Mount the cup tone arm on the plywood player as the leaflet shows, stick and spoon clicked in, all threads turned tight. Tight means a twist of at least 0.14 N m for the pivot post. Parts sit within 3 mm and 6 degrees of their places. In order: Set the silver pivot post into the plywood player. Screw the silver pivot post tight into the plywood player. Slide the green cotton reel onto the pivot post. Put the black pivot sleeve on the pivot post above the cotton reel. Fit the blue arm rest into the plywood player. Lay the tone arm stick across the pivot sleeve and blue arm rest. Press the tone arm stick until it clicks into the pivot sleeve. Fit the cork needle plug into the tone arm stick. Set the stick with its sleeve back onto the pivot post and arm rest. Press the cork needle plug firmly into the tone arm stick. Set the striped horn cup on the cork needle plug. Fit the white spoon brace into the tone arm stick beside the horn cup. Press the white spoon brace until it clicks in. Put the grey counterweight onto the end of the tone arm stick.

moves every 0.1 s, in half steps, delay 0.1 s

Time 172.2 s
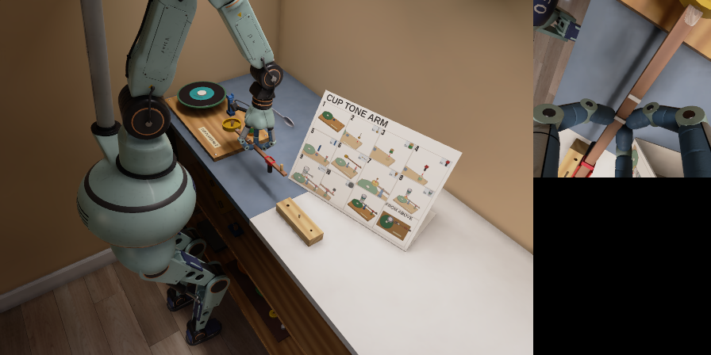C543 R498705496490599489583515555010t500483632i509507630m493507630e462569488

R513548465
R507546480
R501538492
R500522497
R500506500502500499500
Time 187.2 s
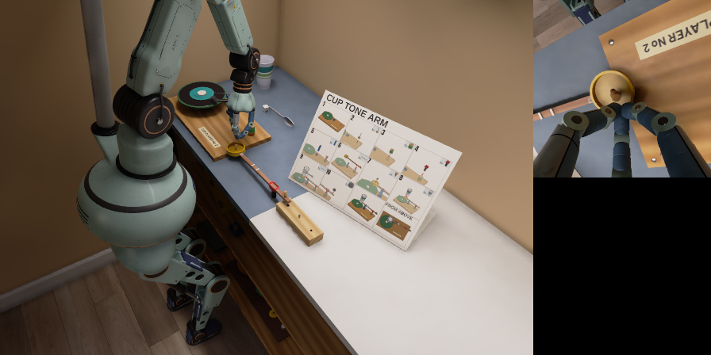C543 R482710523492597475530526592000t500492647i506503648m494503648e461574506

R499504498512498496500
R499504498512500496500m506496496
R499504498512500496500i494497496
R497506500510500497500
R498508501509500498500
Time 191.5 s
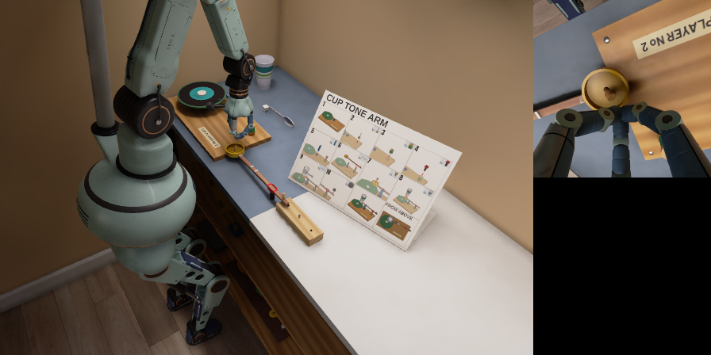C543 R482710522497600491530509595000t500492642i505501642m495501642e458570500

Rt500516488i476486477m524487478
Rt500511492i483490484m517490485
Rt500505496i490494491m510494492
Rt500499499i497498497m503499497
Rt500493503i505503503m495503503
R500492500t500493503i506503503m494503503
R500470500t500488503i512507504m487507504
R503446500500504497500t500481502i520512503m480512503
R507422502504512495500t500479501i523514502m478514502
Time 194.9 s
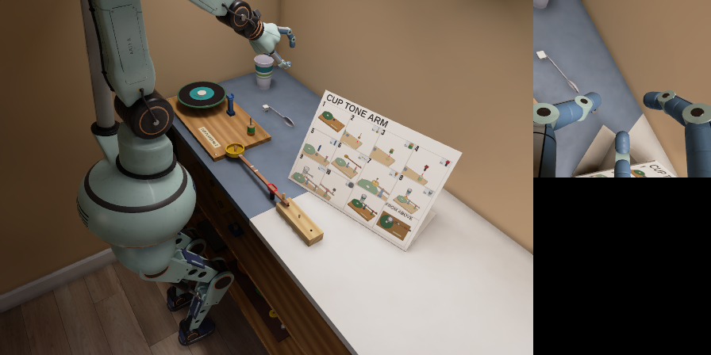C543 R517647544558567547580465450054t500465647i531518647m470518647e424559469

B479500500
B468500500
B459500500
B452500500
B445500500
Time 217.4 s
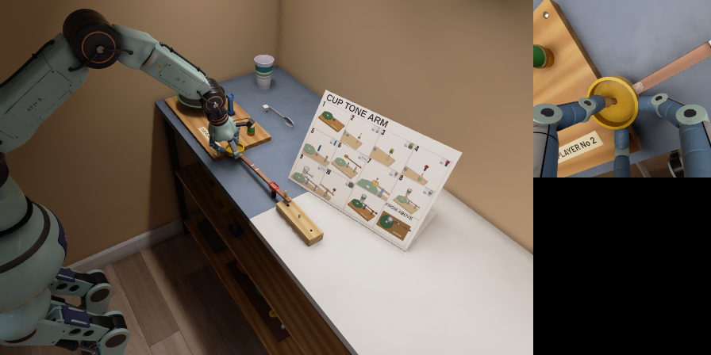C543 R476716513519595523454530416039t500470646i524514646m478512645e409601461

R500516500494500505500
R500518500492502503500
R500518500494502505500i495495498
Rt500506499i495497498
Rm503498499
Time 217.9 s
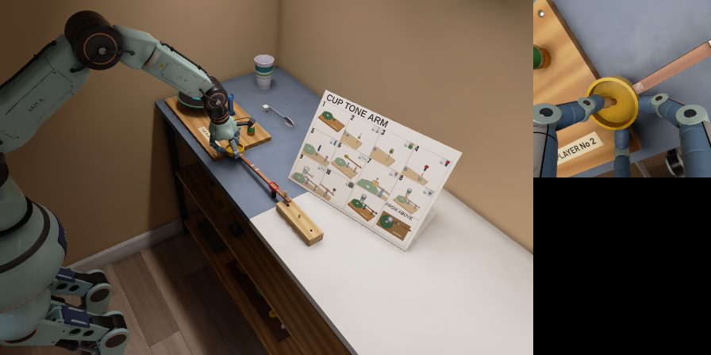C543 R476717513517596520453526416039t500469646i524514646m478512645e410603462

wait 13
Ri495496499
hold
hold
Ri495496498
hold
hold
hold
hold
hold
Ri495495498
R500518497497500502500t500505500i496496499
R499514498500500500500t500502500i499499500m501499500
R499512498504500499500t500500499i500501500m500501500
R499508498506500498500t500501500i499500500m500501500
R499502498508500497500t500501500i500499500m500499500
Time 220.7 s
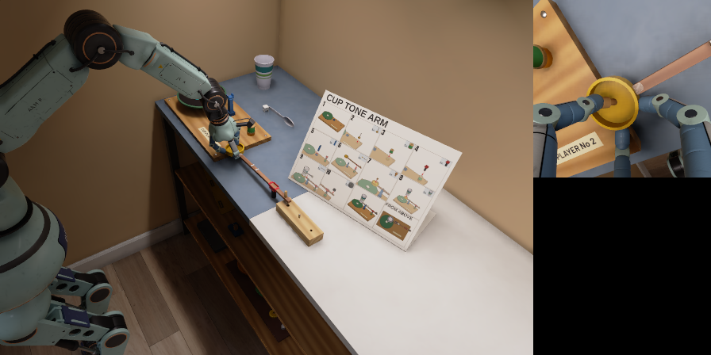C543 R476717513518596523454529416041t500468646i524515646m478513645e410602462

Rm500499500
R499502498502500499500
hold
Rt500502499i499499499
Rt500503499
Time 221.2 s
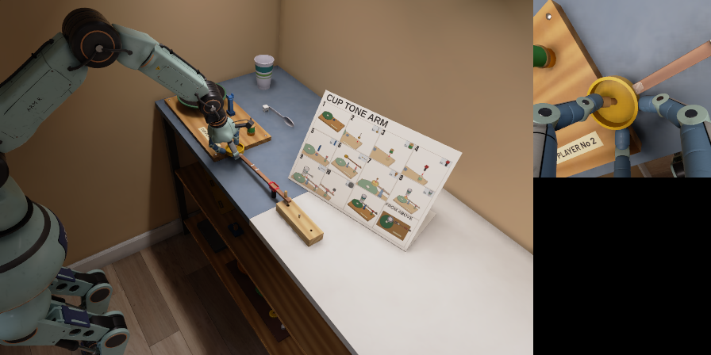C543 R476717513521594526454533417042t500467646i525515646m478513645e409600460

hold
R500502500t500503499m501499499
R500504500i499498500
Rt500504500i498498500
Rm501499500
Rt500504499
hold
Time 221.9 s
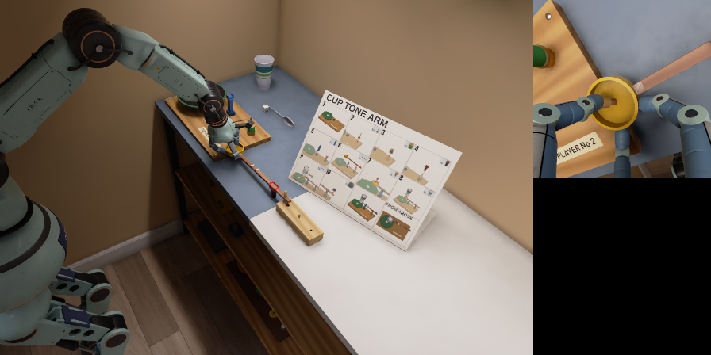C543 R476717513521594526454533417041t500468646i524515646m478513645e409601461

R499502498t500492500i510505500m487507501
R499500498503500498500t500483500i518509500m479511501
R499492498t500480500i520510499m480511500
R500476500502498499500t500489500i511506500m486508500
R501470502500496500500t500498500i503502500m493505500
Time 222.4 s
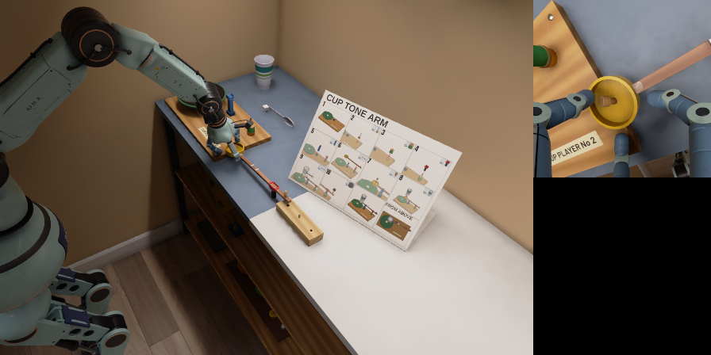C543 R476717513522594528455535418064t500458646i534520646m467518646e409599460

R501478502494490499500t500503501m499501501
R502486503490484500500m501500501
R504494505489482498500m502499500
R504498505489480498500m502499500
R502500503489480498500
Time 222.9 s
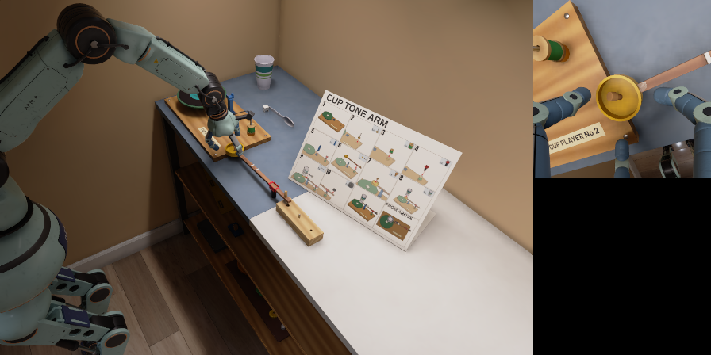C543 R476711513520595525462531413079t500453647i541524646m458524647e407598460

R502500503487480500500
R502500503488480501500
R504498505490480500500
R504500505490480500500
R502500503488480501500
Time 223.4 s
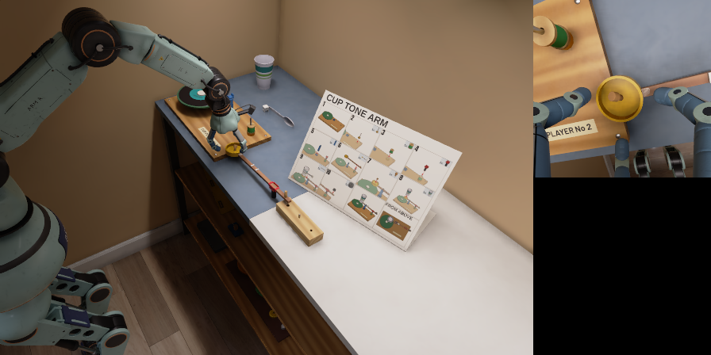C543 R477711514516597518482520404078t500453647i541524646m459523647e408601462

R502500503488480501500
R504498505490480500500
R502500506491480502500
R501500504490480503500
R504500505490480503500
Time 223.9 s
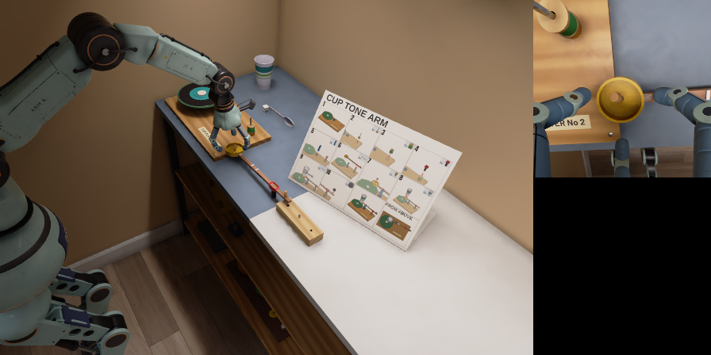C543 R477711515512599511501510401078t500453647i541524646m459523647e410605465

R504500505490480503500
R502500503490480503500
R502498503491480502500
R502500503491478504500
R502500506491478504500
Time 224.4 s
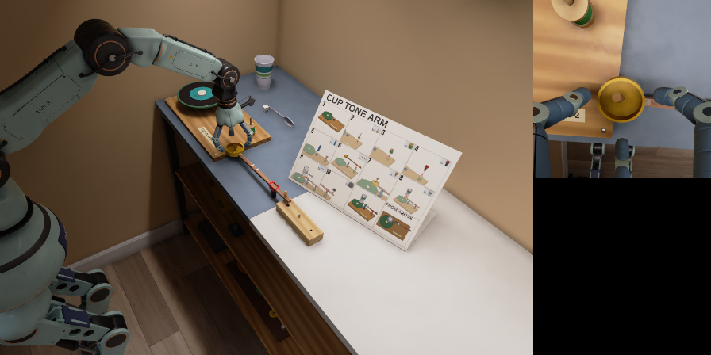C543 R478711516508600503521501402078t500453647i541524646m459523647e411609467

R502500506491480504500
R501500504491482504500
R502500503492482503500
R502500503495488504500
hold
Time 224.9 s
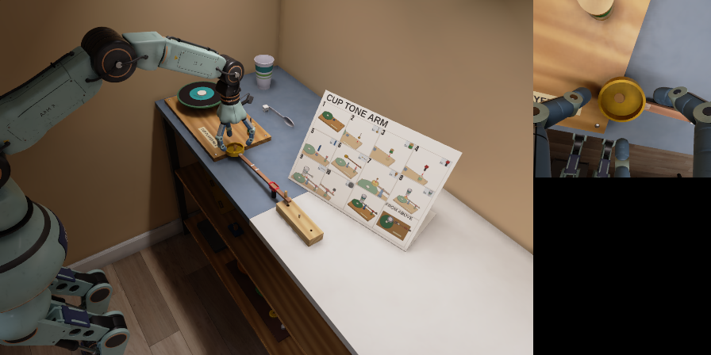C543 R478710517505600496537495407078t500453647i541524646m459523647e412615470

R500500500500498500500
hold
hold
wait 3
R503498500
hold
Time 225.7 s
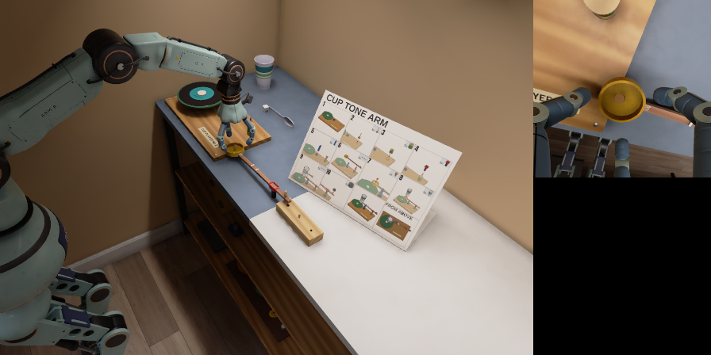C543 R478710517504600495541494409078t500453647i541524646m459523647e413616470

R500500500
hold
R500502500
R500512500
R499524498
R499528498
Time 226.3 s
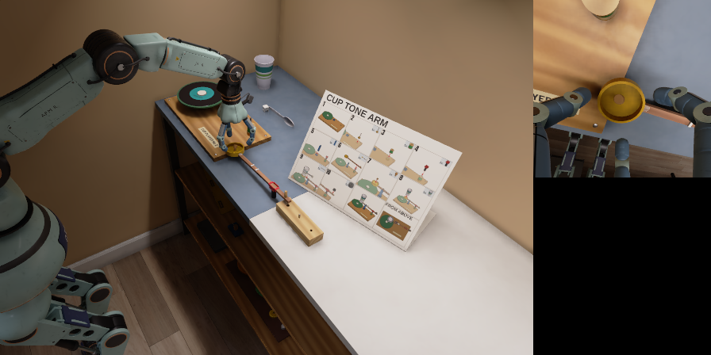C543 R478711517504600495541494409078t500453647i541524646m459523647e413617471

R499526498
R499522498500500503500
R500516500
R500510500500500500500
hold
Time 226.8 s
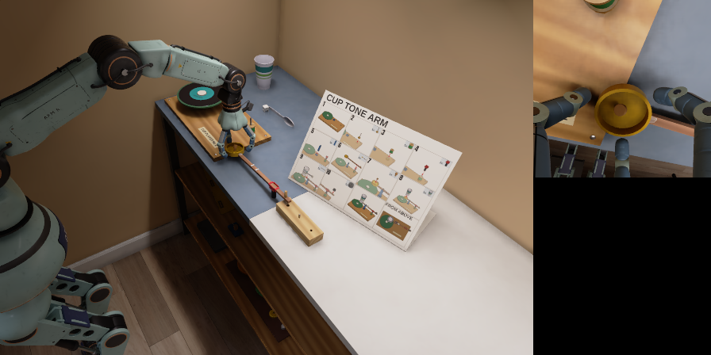C543 R478718517503600495541494409078t500453647i541524646m459523647e414620471

hold
Rt500505500i496498500m504498500
hold
Rt500505500i496498500m504498500
Rt500505500i496498500m504497500
Rt500505500i496498500m504497500
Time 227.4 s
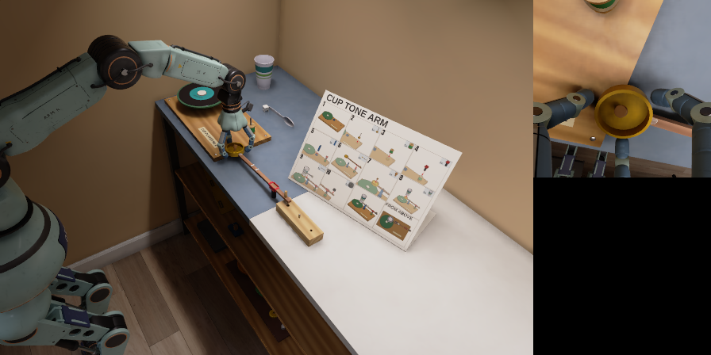C543 R478718517503600495541494409071t500457647i538522646m463522647e414620471

Rt500505500i496498500m504497500
Rt500505500i496498500m505498500
Rt500506500i496497500m505498500
Rt500506500i501500500m501500500
Rt500508498i490494498m510494497
Rt500517494i478487492m522487491
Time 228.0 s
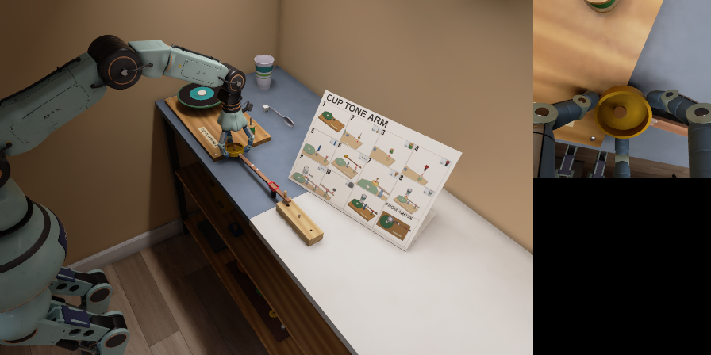C543 R478718517503600495541494409060t500463647i534520647m467519647e414620471

Rt500524490i468481485m531481485
Ri469483486m530482486
Rm530483486
hold
Rt500522492
hold
R500496500
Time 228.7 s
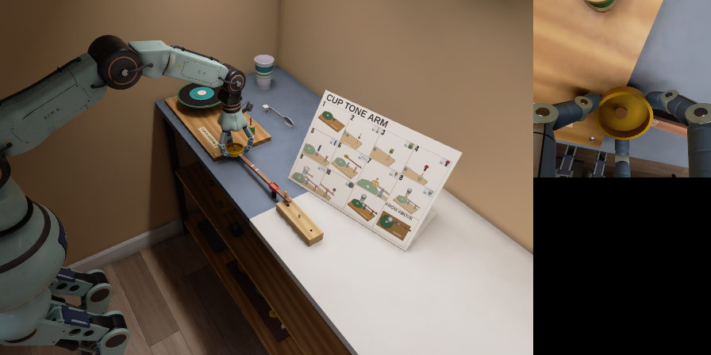C543 R478718517503600495541494409056t500466646i533519646m468518646e414620471

R500488500
R500484500
R500482500
R500486500
R500492500
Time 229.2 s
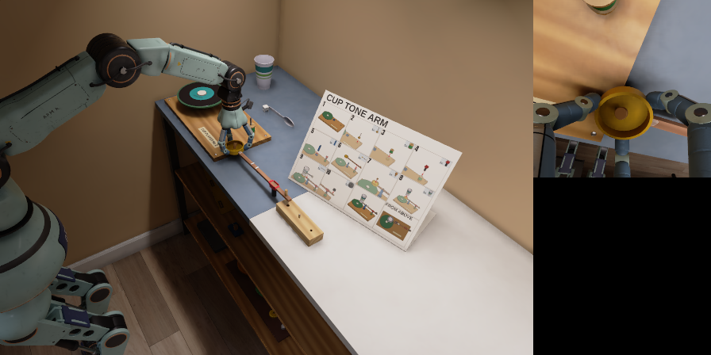C543 R478715517503600495541494409056t500466646i533519646m468518646e414619471

hold
hold
R500478500
R499458498500498500500
R486454488500490500500i469484486m531484486
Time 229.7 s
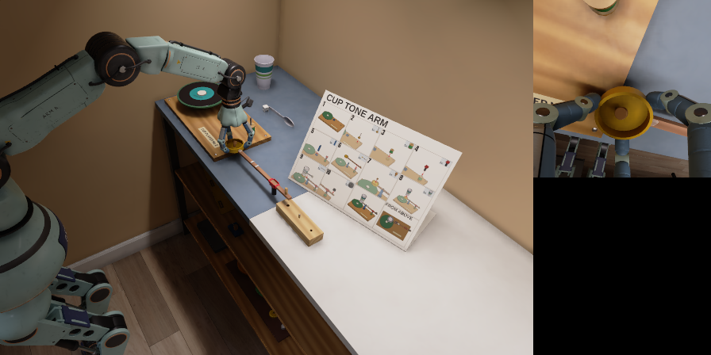C543 R478712517503600495541494409056t500466646i533519646m468518646e413617470

R473460478500482500500
R463470471501476502500
R456480465501470502500
R455486464501470502500
R455486464501470502500
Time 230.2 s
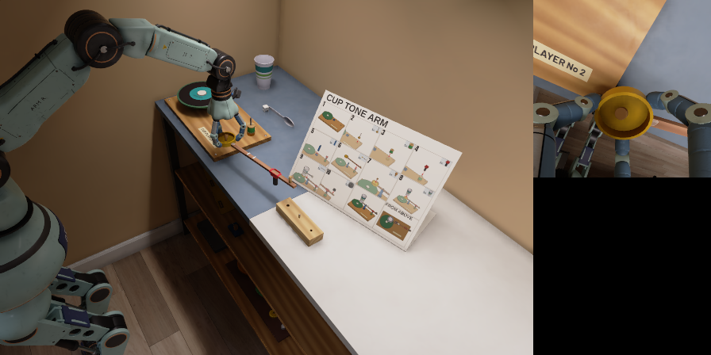C543 R472703512504600497555495417056t500466646i532519646m468518646e407602465

R456486465501470502500
R455484464501470502500
R455486464501470502500
R455486464501470502500
R455486464500470503500
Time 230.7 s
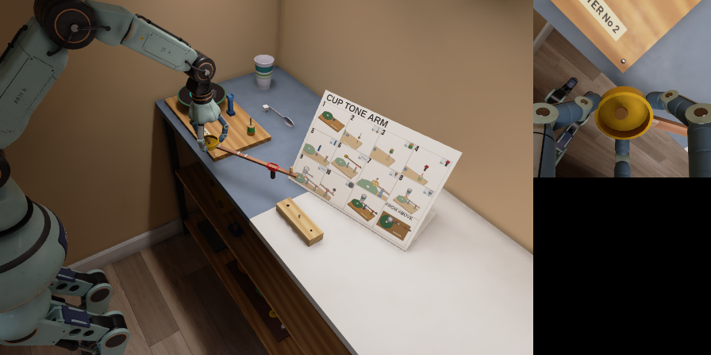C543 R459699502504600499576496436056t500466646i532519646m468519646e399588458

R458486464500470500500
R458486464500470500500
R461488465501472502500
R468490464501470502500i468485486
R473492465500470500500
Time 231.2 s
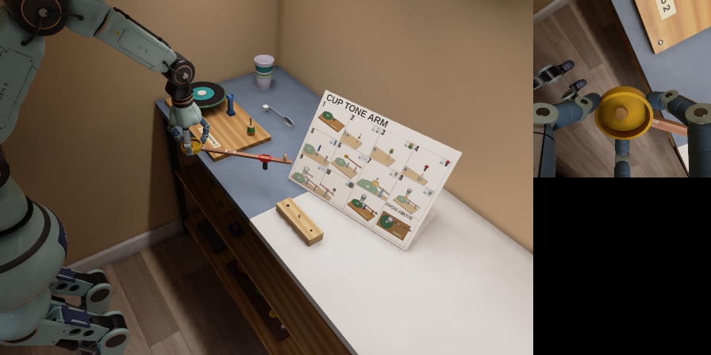C543 R447696492504600501592497460056t500466646i532519646m468519646e390578451

R479494466502470499500
R486496465502470499500
R493498465500470500500
R499500466500470500500
R505502466502470499500
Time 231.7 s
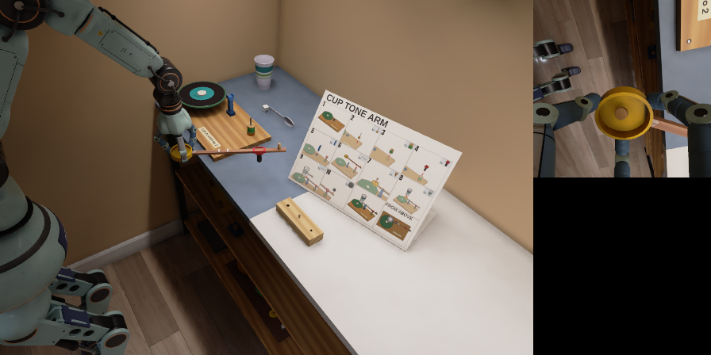C543 R442694481504600504599496491056t500466646i532520646m468518646e385573445

R507506467502470499500m531485486
R515508466502470499500
R519508465502470499500
R526510465502470499500
R530512467500470497500
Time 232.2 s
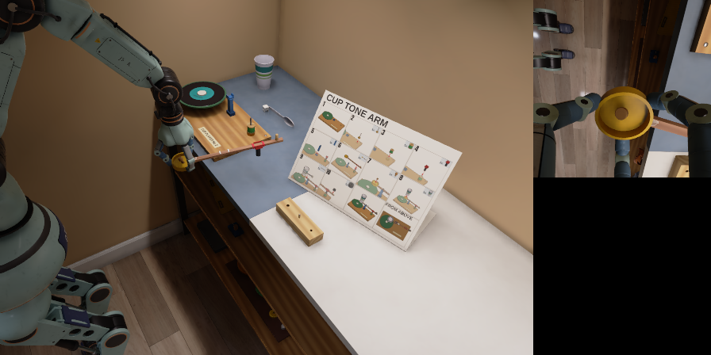C543 R445696472504600507598495519056t500466646i532520646m468519646e387573441

R535514466502470496500
R537514467502470496500
R539514468500470497500
R539514468500470497500
R537514467502472496500
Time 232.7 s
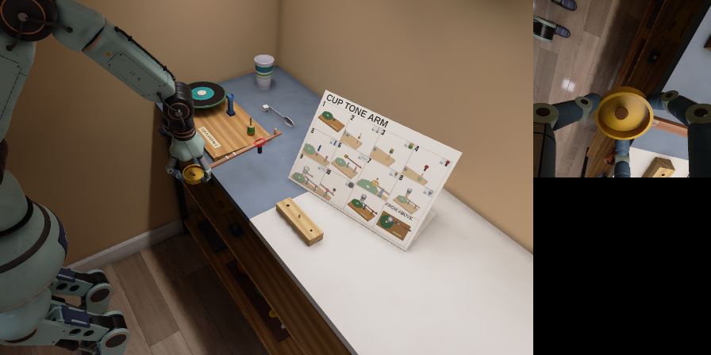C543 R453699464504599509590492544056t500466646i532520646m468519646e394576438

R537514467502470496500
R537514467502470496500
R539516468502470496500
R539516468502470496500
R538516474502472496500m532486486
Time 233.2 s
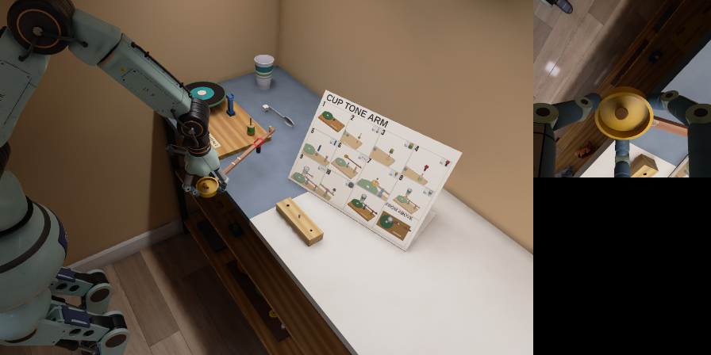C543 R465704454504599512572488569056t500466646i532520646m468519646e401581435

R537518479501474494500
R538522484501476494500
R537524492502478496500
R535524496500480497500
R534526499500480497500
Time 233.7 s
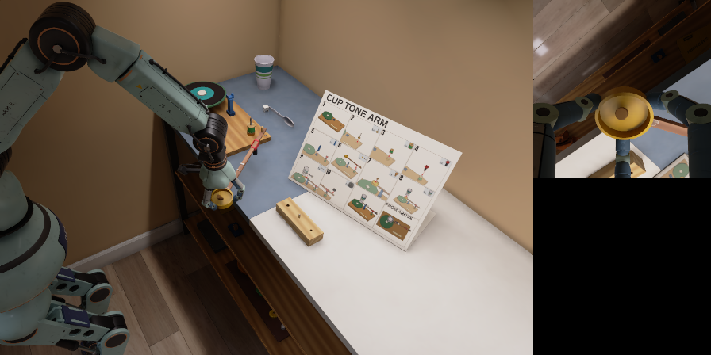C543 R475709449505599514552485584056t500466646i532520646m469519646e410588433

R535526503502482496500
R532524503502484496500
R528520504500486497500
R517512502500492497500
Rt500521493i468486486
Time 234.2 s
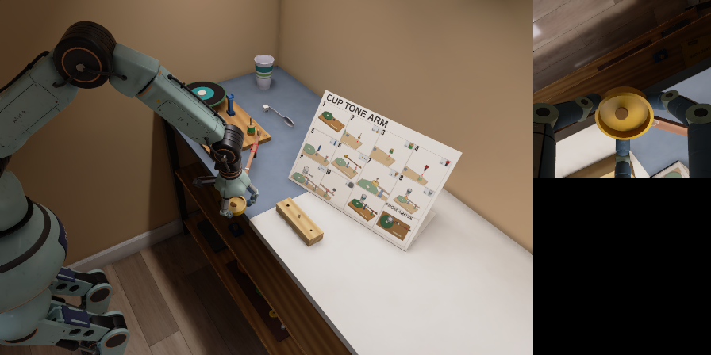C543 R485716449504599516537484591056t500466646i532520646m469519646e417597433

hold
hold
hold
R499508498
R498518497
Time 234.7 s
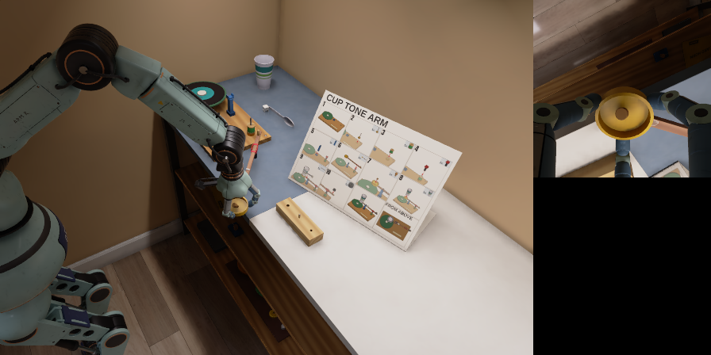C543 R485716449505599516536483592056t500466646i532520646m469519646e418597433

R496522495501500502500
R496518495
R499510498
hold
R500500500
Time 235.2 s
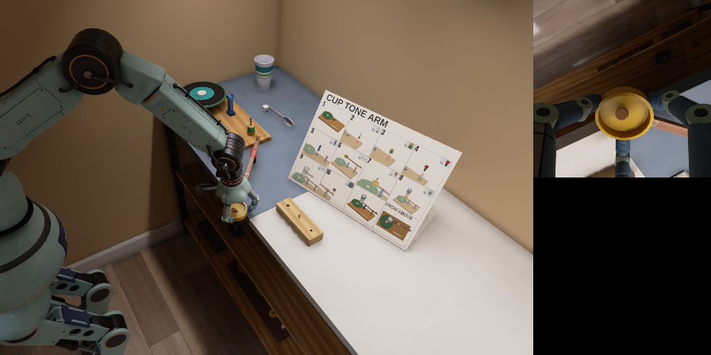C543 R485721448504599516536483592056t500466646i532520646m469519646e419599432

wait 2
R504504502
R505506504
R505506504
R505506504502500499500
R506504505
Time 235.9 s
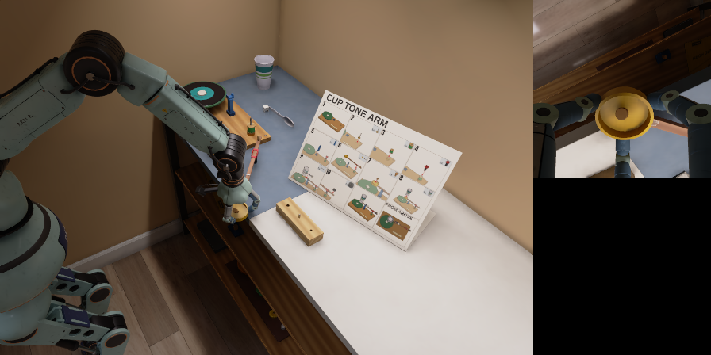C543 R485722449505599516536483592056t500466646i532520646m469519646e420601433

R505500504
R505500504
R505500504
R505500504
R504500502
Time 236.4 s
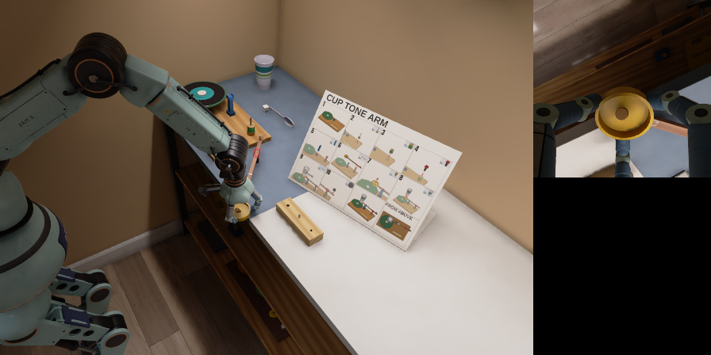C543 R487722450505598517536483592056t500466646i532520646m469519646e421602433

Rt500520493i467486485
hold
hold
R504500502
R505500504
R506500505
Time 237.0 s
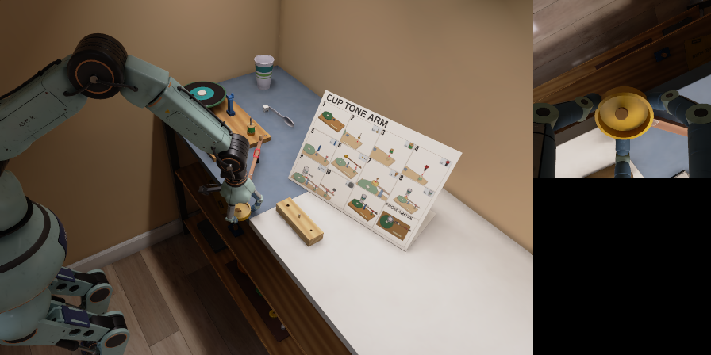C543 R487722450505599517536483592056t500466646i532520646m469519646e421602433

R508500504
hold
hold
R504502502
hold
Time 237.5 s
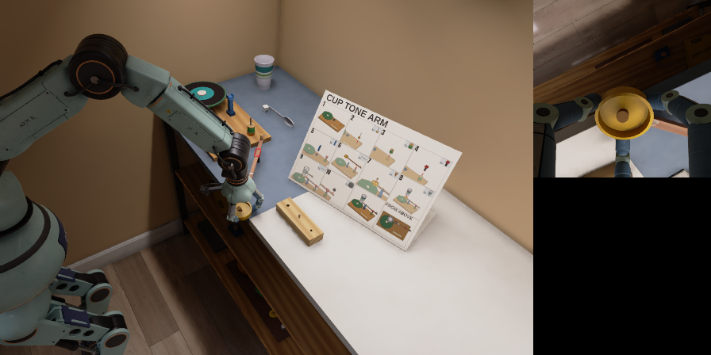C543 R488722451505599517536483592056t500466646i532520646m469519646e421602433

hold
hold
hold
R504500502
R505500504
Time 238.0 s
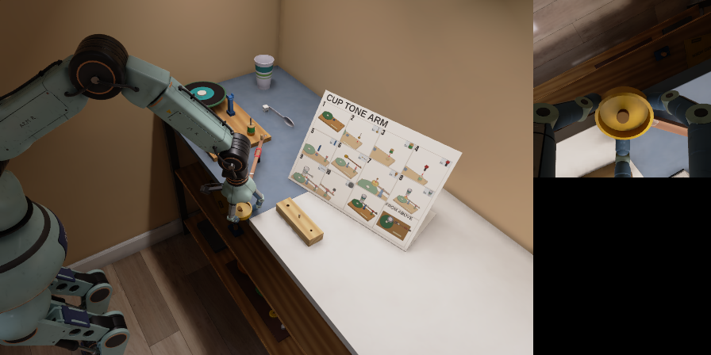C543 R488722451505599517536483592056t500466646i532520646m469519646e421603433

R506502505
R506502505
hold
hold
hold
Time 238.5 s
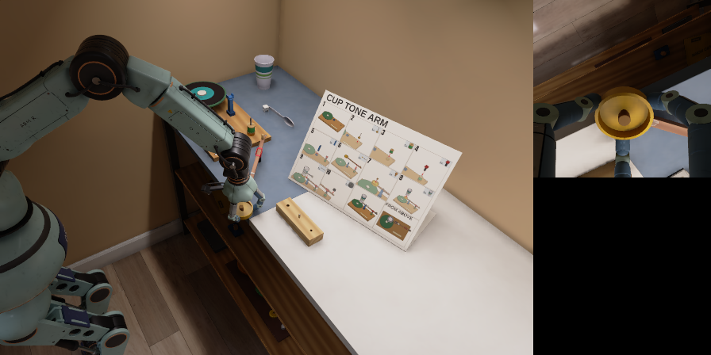C543 R489722451505599516536483592056t500466646i532520646m469519646e422603434

R503500500
Rt500519494m532486486
hold
hold
R495496496
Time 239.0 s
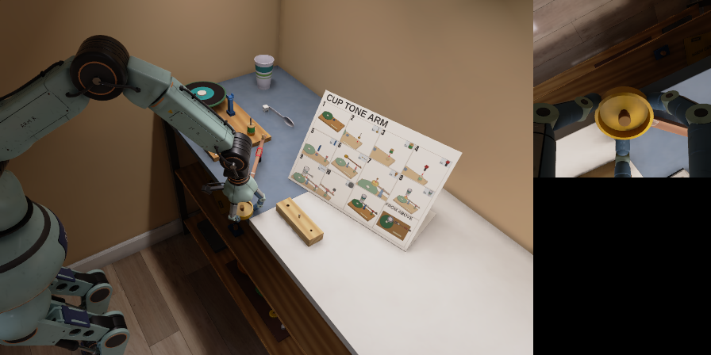C543 R489722452505599517536483592056t500466646i532520646m469519646e422603434

R488488491
R483470488
R482452486
R477444483501502502500
R473444478500506503500
